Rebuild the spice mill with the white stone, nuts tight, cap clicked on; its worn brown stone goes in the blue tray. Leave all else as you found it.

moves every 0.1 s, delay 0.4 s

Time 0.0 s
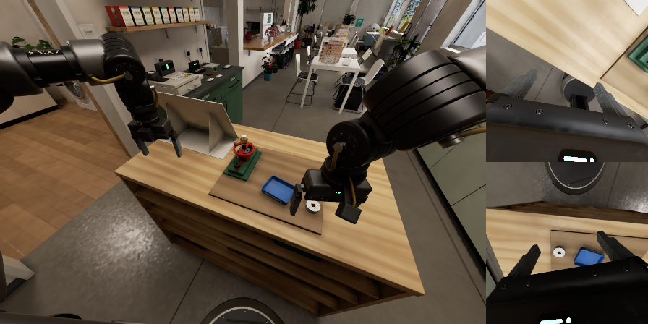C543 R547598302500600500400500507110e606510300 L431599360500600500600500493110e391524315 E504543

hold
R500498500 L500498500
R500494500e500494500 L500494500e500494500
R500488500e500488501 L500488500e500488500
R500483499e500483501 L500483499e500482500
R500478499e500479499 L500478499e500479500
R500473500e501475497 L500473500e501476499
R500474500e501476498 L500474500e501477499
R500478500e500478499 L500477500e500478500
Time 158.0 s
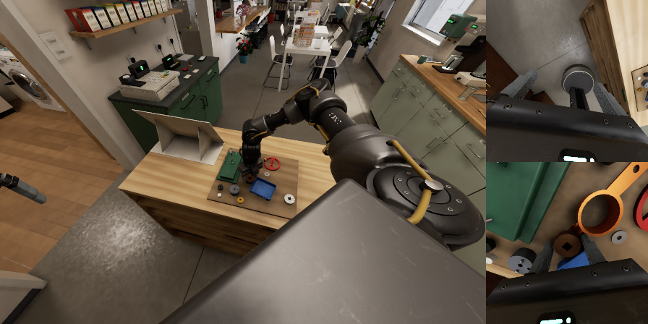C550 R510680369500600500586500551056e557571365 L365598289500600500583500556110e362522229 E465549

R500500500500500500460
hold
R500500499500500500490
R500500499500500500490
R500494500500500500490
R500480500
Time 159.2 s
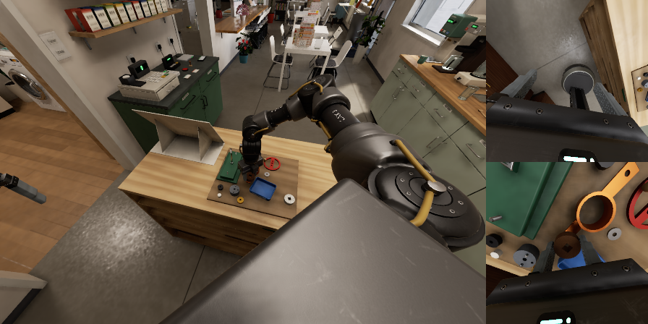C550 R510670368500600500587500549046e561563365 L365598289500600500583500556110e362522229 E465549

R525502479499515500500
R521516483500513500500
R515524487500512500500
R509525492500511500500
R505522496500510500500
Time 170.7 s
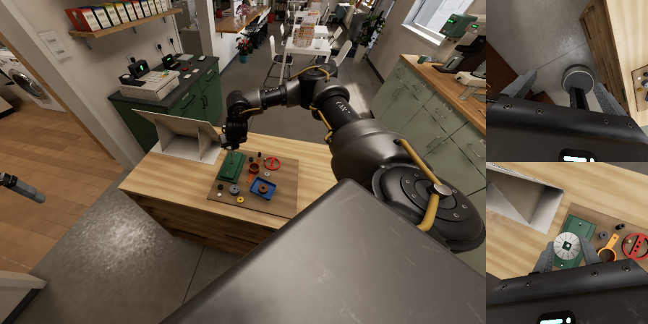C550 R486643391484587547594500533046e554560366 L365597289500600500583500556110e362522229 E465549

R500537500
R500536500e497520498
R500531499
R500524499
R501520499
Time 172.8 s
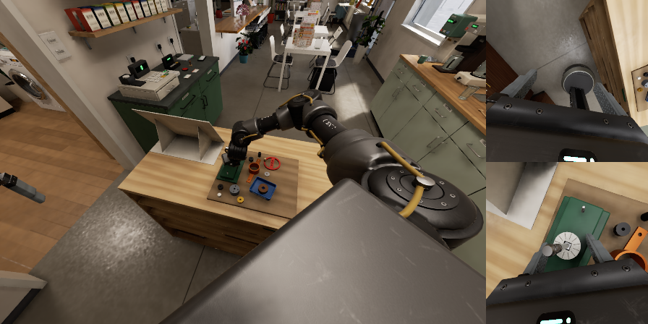C550 R486670391483587547594500533070e552576364 L365597289500600500583500556110e362522229 E465549

R504495458500496500500e497496501
R505501454500495500500
R505504454500495499500
R505507458499496499500
R504509464499496500500
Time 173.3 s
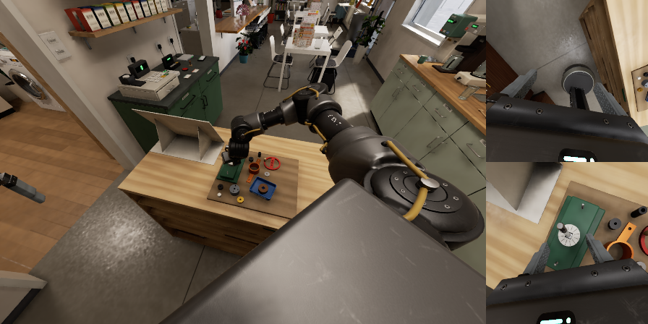C550 R487661381481586547593500537070e553572365 L365597289500600500583500556110e362522229 E465549

R503510471500497500500
R503511476500497500500
R501512483
R502512490500499499500
R501509495
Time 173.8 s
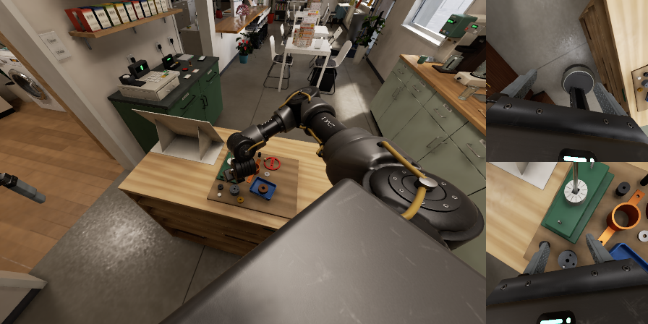C550 R490664359478587545590500544070e548577364 L365597289500600500583500556110e362522229 E465549

R500505498
R500502500
hold
hold
hold
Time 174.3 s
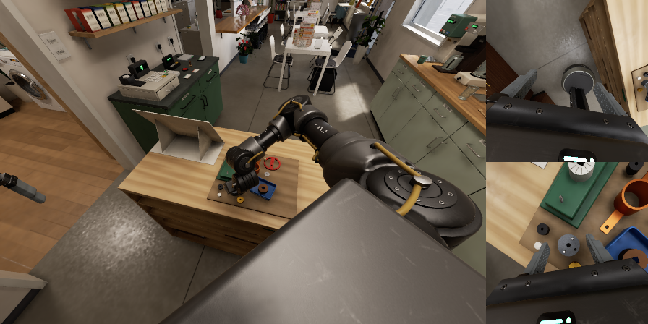C550 R491670352477587544589500547070e545582363 L365597289500600500583500556110e362522229 E465549

R500508500
R500516500
R501518500
R501515500
R501512500
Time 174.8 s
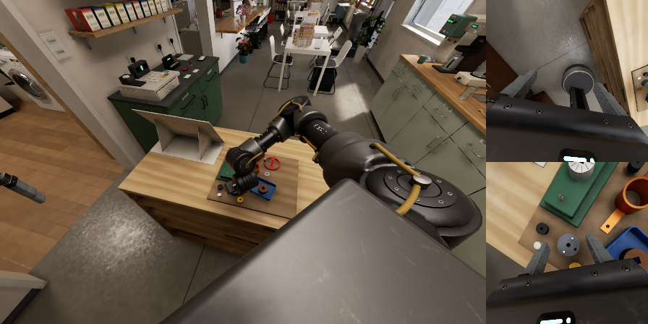C550 R490671353477587544589500546070e546583363 L365597289500600500583500556110e362522229 E465549

R500509500
hold
hold
R500500500
hold
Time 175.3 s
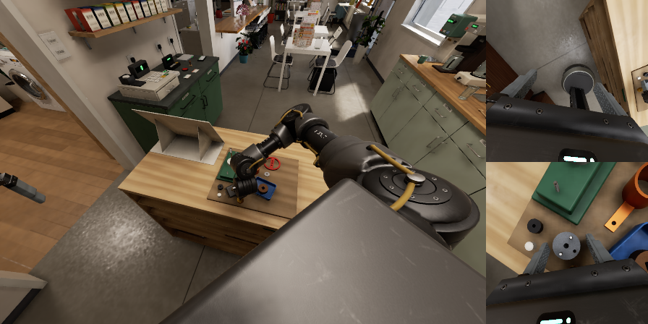C550 R491679353477587544589499546070e549588361 L365597289500600500583500556110e362522229 E465549

R501500500500500500460
R501500499500500500460
R500500499500500500460
R500500500500500500460
R500500500500500500490
R500500500500500500490
R500499500500500500490
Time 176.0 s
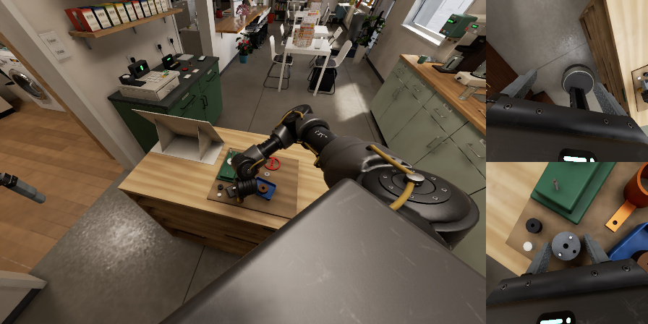C550 R491679353477587544589500546049e549588361 L365597289500600500583500556110e362522229 E465549

R500495500
R500488501e497490504
R499476503e496482507
R498465507e495473508
R498459515500500500500e500467508
R497457522
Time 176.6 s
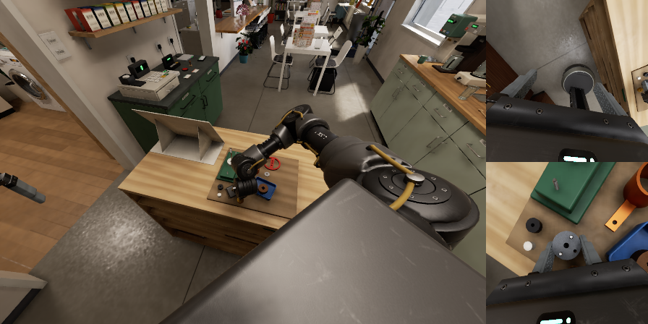C550 R491678353477587544589500546047e548587362 L365597289500600500583500556110e362522229 E465549

R497457529
R496460533
R496465536
R496468537
R496474535
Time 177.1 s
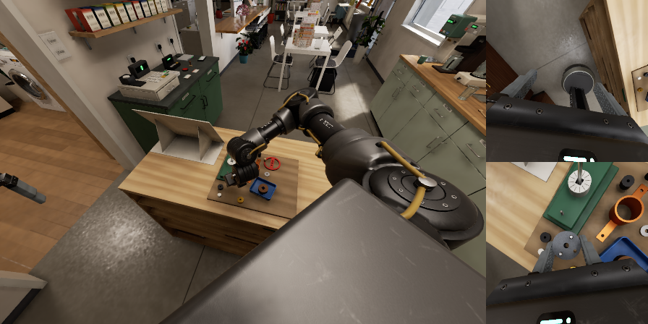C550 R490656362477587544588500547047e551570365 L365597289500600500583500556110e362522229 E465549

R495477534
R496483530
R497489526e504491501
R498496521
R498502515
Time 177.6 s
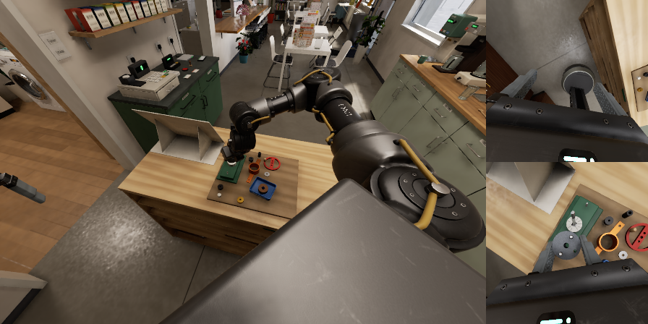C550 R488642379477587544588500547047e559560366 L365597289500600500583500556110e362522229 E465549

R499506508
R500506502
hold
R500501499
hold
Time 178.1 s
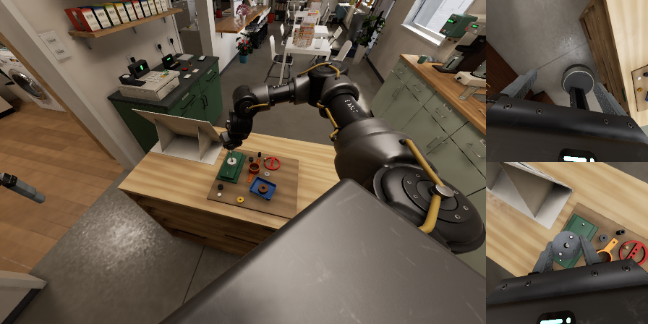C550 R486639391477587544588500547047e560559366 L365597289500600500583500556110e362522229 E465549

hold
R501500499
R501501499
R501502499
R501503499
R500504500
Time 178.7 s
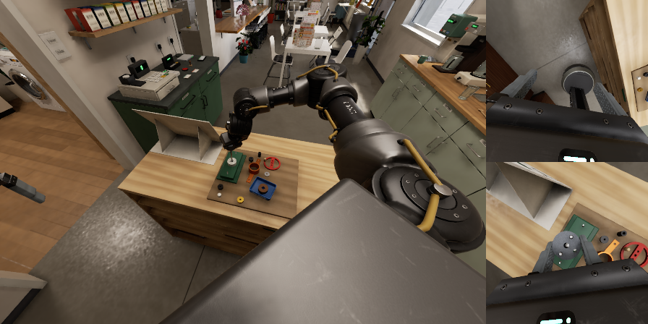C550 R486640391477587544588500547047e560559366 L365597289500600500583500556110e362522229 E465549

R500505500
R500509500
R500513500
R500513500
R501512499
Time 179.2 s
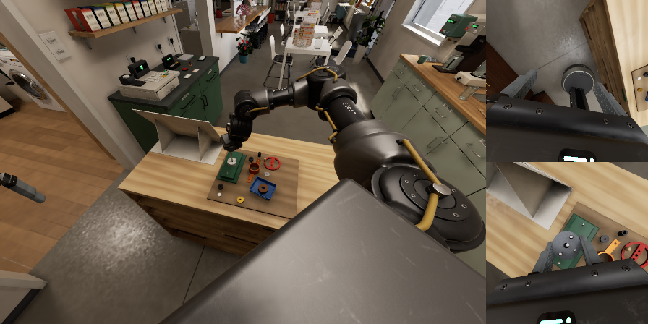C550 R486643391477587544588500547047e560561366 L365597289500600500583500556110e362522229 E465549

R500508499
R500506499
hold
hold
hold
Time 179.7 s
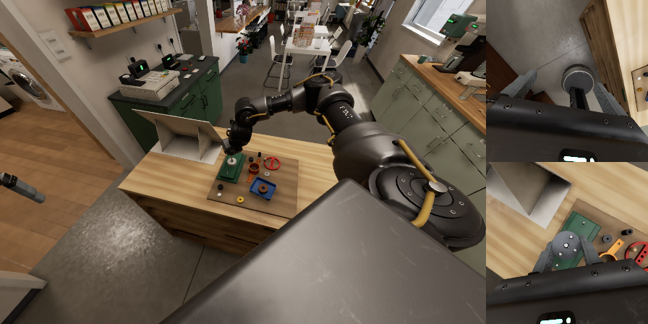C550 R486649391477587544589500547047e560565366 L365597289500600500583500556110e362522229 E465549

hold
hold
hold
hold
R501498499
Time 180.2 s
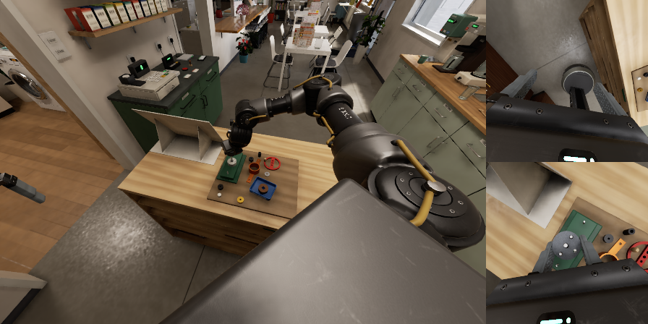C550 R486650390477587544588500547047e560565365 L366597289500600500583500556110e362522228 E465549

hold
hold
hold
R501509499
R501519499
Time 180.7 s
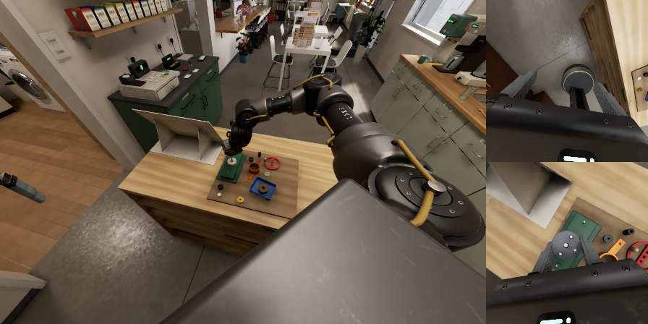C550 R486650390477587544588500547047e560565365 L365597289500600500583500556110e362522229 E465549

R501525499
R501525499
R501522499
R500517498
R501512499
R501509499
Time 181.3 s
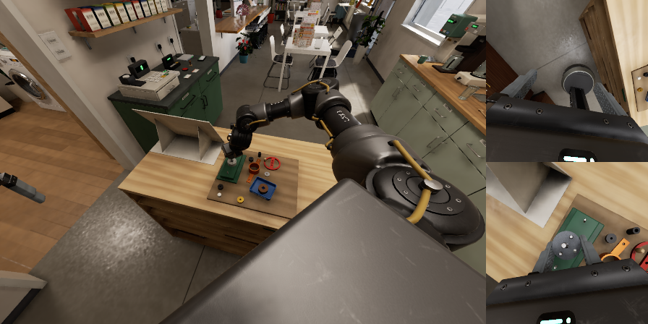C550 R486657390477587544588500547047e559571365 L365597289500600500583500556110e362522229 E465549

hold
hold
hold
R501500499500499500533
hold
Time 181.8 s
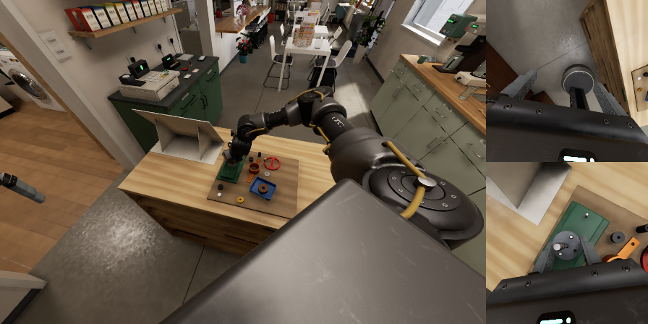C550 R486665390477587544588500547047e559575364 L365597289500600500583500556110e362522229 E465549

hold
hold
hold
hold
R500497500
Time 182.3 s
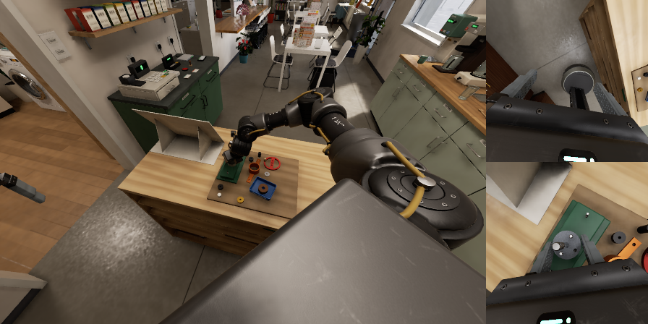C550 R486665390476587544588500547074e559575364 L365597289500600500583500556110e362522229 E465549

R500485500e500488502
R501473499
R508474498500501500500
R519484496
R533496495500502500500
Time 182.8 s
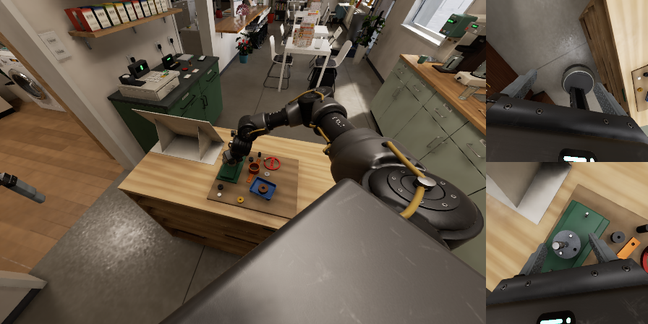C550 R487663390476587544588500547080e559573365 L365597289500600500583500556110e362522229 E465549

R543506493
R544513493500502500500
R540515493
R531516494500501500500
R524517495
